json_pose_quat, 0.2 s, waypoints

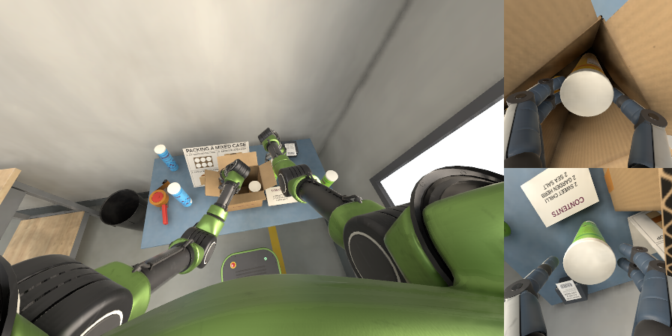R 632 -255 234, 0 0 -100, 34 94 0, 88, tips 0 -53 146, 12 52 147, -12 52 147. L 510 42 242, -9 5 -99, 65 76 -2, 59, tips 0 38 145, 12 -38 147, -12 -38 147. Base. Camera 102 -12 1113, 51 -9 -86, -17 -99 0
{"right": {"position": [0.632, -0.255, 0.234], "rotation": [0.001, 0.173, 0.985, -0.002], "gripper": 0.088, "thumb": [0.000, -0.053, 0.146], "index": [0.012, 0.052, 0.147], "middle": [-0.012, 0.052, 0.147]}, "left": {"position": [0.510, 0.042, 0.242], "rotation": [0.053, -0.349, -0.936, -0.008], "gripper": 0.059, "thumb": [0.000, 0.038, 0.145], "index": [0.012, -0.038, 0.147], "middle": [-0.012, -0.038, 0.147]}, "base": [0.000, 0.000, 0.000]}

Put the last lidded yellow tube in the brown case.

{"right": {"position": [0.633, -0.256, 0.234], "rotation": [0.008, 0.172, 0.985, 0.000], "gripper": 0.086, "thumb": [0.000, -0.050, 0.146], "index": [0.012, 0.048, 0.147], "middle": [-0.012, 0.048, 0.147]}, "left": {"rotation": [0.054, -0.353, -0.934, -0.008], "gripper": 0.044, "thumb": [0.000, 0.027, 0.144], "index": [0.012, -0.028, 0.145], "middle": [-0.012, -0.028, 0.145]}}
